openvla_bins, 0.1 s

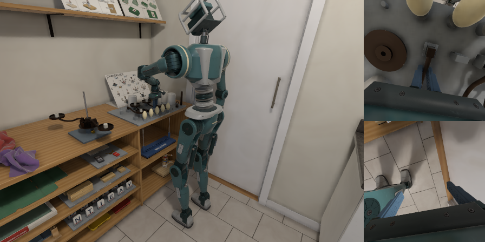R 269 238 1812, -5 91 41, 66 -28 69, 110. L -229 -125 1700, -4 91 41, -60 31 -74, 12. Base. Camera 1421, 5 -91 -41

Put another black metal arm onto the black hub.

128 128 128 128 128 128 255 128 128 128 128 128 128 0 128 128 128
